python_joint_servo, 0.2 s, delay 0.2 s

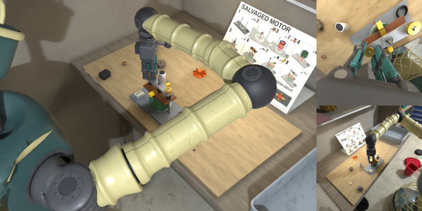R joints 109 33 80 109 -75 -86 140, 667 -22 160, 0 0 -100, -92 -40 0, 24. Torso joints 591. Base. Camera -227 -681 1068, 58 41 -70, 55 -83 -3
arm.servo_j([1.898, 0.575, 1.399, 1.905, -1.305, -1.494, 2.452])
arm.gripper.move(0.024)
torso.move(0.591)
base.move(0.000, 0.000, 0.000)

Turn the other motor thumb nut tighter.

arm.servo_j([1.902, 0.574, 1.395, 1.907, -1.312, -1.496, 2.465])
arm.gripper.move(0.038)
